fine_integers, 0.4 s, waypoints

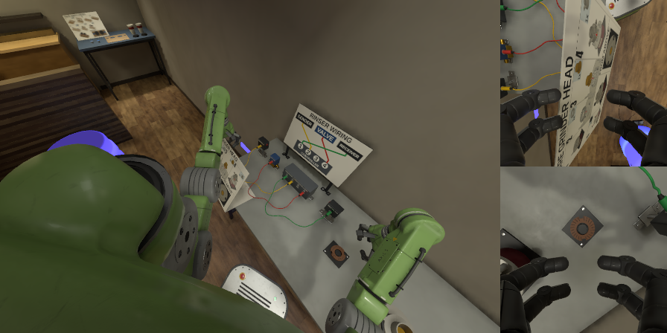R 430 -273 181, 1 0 -100, 94 34 0, 31, tips 18 -24 131, 18 23 131, -18 24 131, -18 -24 130. L 500 405 302, 0 0 -100, -91 41 0, 50, tips 19 33 132, 18 -33 132, -18 -33 132, -18 33 132. Base. Camera 91 42 875, 52 30 -80, 50 -87 0
42992,-27286,18098,17952,25711,23,3114,1825,-2369,13050,1842,2345,13095,-1842,2394,13074,-1842,-2391,13042,50048,40545,30174,17107,-26348,37,5003,1861,3294,13218,1842,-3309,13162,-1842,-3256,13170,-1842,3287,13175,0,0,0

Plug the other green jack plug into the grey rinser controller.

43355,-27538,17856,17971,25739,57,3124,1824,-2375,13046,1842,2294,13076,-1842,2402,13067,-1842,-2399,13034,50467,40258,30103,17098,-26332,-53,5023,1858,3254,13191,1842,-3296,13145,-1842,-3282,13178,-1842,3274,13158,46,-6,-16
